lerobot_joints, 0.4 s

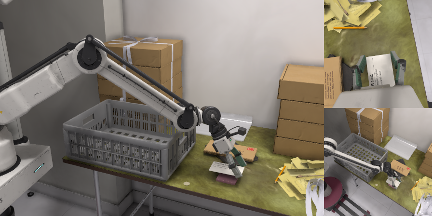R joints -23 61 127 -19 62 -144, 918 300 51, 54 -8 -84, -15 -99 0, 74. Torso joints 267. Base. Camera 920 -855 741, -25 90 -36, 96 26 -1
{"j1.pos": -23.0, "j2.pos": 60.8, "j3.pos": 127.4, "j4.pos": -18.9, "j5.pos": 62.1, "j6.pos": -143.8, "grip.pos": 59, "t1.pos": 267.5, "forward.pos": 0.0, "left.pos": 0.0, "turn_left.pos": 0.0}

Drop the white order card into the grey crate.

{"j1.pos": -24.4, "j2.pos": 49.0, "j3.pos": 123.1, "j4.pos": -18.2, "j5.pos": 60.8, "j6.pos": -145.7, "grip.pos": 59, "t1.pos": 267.5, "forward.pos": 0.1, "left.pos": 0.1, "turn_left.pos": 0.0}
